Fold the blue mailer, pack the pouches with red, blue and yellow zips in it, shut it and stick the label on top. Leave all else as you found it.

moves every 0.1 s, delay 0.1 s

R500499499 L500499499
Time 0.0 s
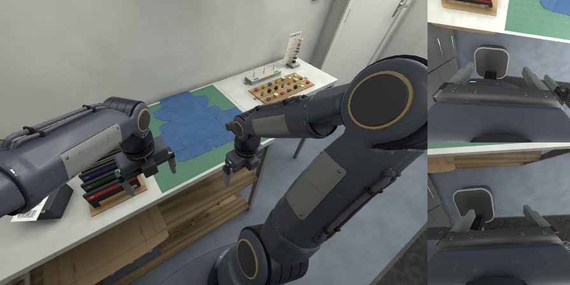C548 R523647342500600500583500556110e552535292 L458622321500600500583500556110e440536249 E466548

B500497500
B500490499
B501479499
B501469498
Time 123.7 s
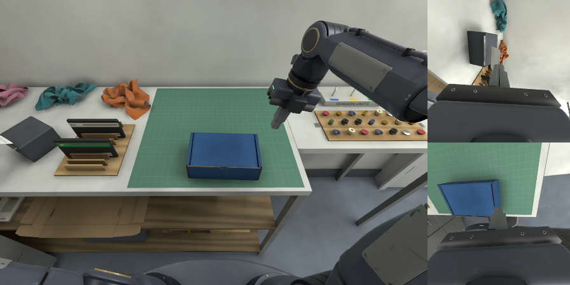C549 R542600350479598500598521498000e573536274 L332600334537534586516406531000e383562259 E500549

hold
L501499499
L506498500
L525492504500504501500
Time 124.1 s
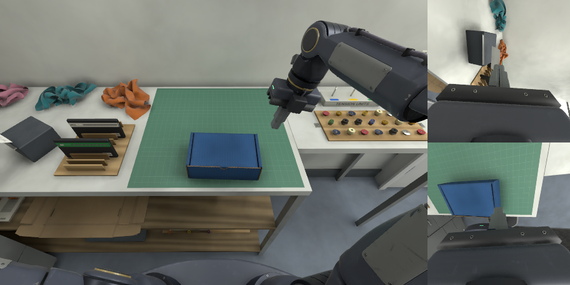C549 R542600350479598500598521498000e573536274 L333599334537534586516406531000e384562259 E500549

L546487508500509501500
L557487508500511500500
L558491507500512500500
L560493506500512501500
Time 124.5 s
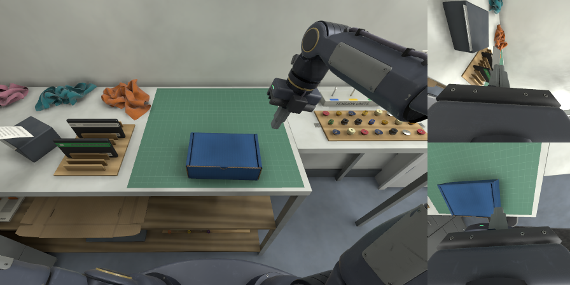C549 R542600350479598500598521498000e573536274 L352595337547534581520406528000e391553258 E500549

L558494504500512501500
L559496503500512500500
L560498503500512500500
L560498502500512500500
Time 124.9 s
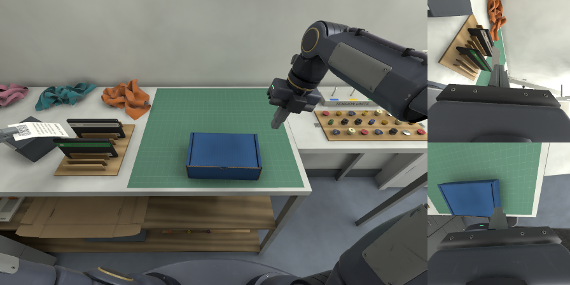C549 R542600350479598500598521498000e573536274 L378594340560535572525406524000e402545257 E500549

L560498502499511500500
L560499502499511501500
L560499502500512501500
L559499502500512500500
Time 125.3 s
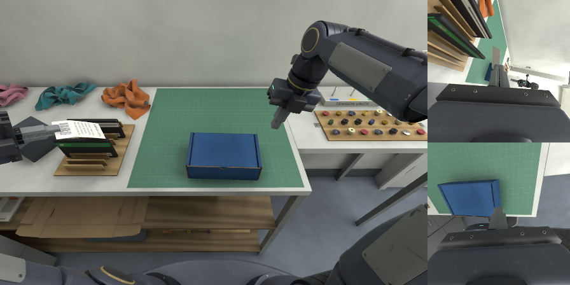C549 R542600350479598500598521498000e573536274 L400593341570536562529407521000e411539255 E500549

L560499502500512500500
L559499502500511500500
L560499502500511500500
L559500502500511500500
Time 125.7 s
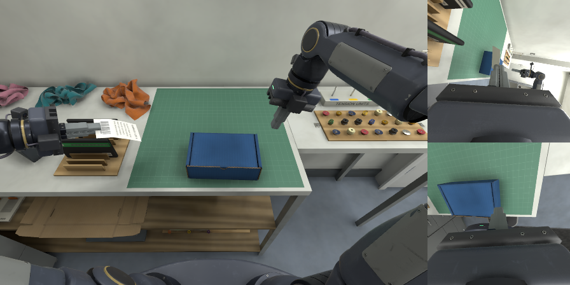C549 R542600350479598500598521498000e573536274 L429593342581536547533407515000e415537254 E500549

R499500499 L558501502500511501500
R492502497501500498500 L559503502500512501500
R484505495500500496500 L557505503500511500500
R479506495500500496500 L557508503499511500500e485510519
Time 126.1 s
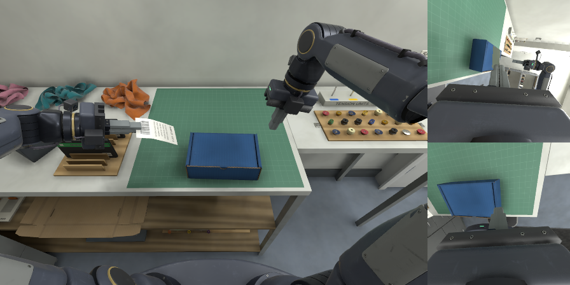C549 R540600349481598501598519498000e572536274 L455595344587537532536407509000e415537255 E500549

R479507496500501496500 L557509504500511500500
R480507495500501496500 L557511504500511500500
R480506495500500496500 L558513504500511500500
R481506495500500496500 L556514505500511501500
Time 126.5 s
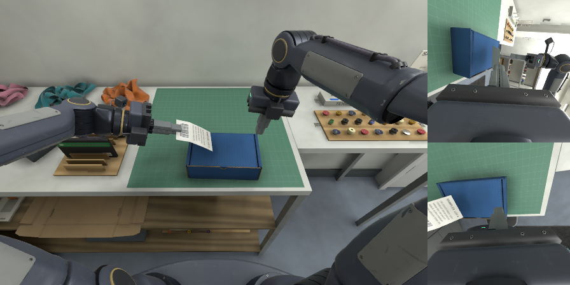C549 R531604348487599500599513497000e569536276 L480599346591537517537407503000e409541266 E500549

R481506495500501497500 L552513504500510501500
R488504496500500498500 L533508503500506500500
L511502501
hold
